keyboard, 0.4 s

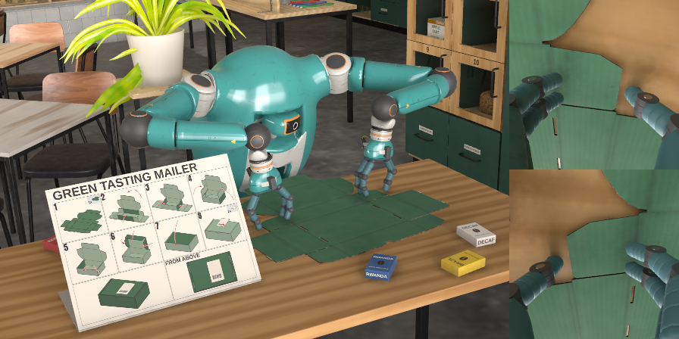R 2 806 1843, 12 99 7, 85 -13 52, 66, tips 0 -42 145, 12 41 147, -12 41 146. L 301 807 2025, -12 99 -6, 84 13 52, 65, tips 0 42 145, 12 -41 147, -12 -41 147. Base. Camera 1608, -2 34 94, 100 5 0

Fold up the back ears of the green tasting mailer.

R> d19 r1 w12 L> a19 r1 s12 x10
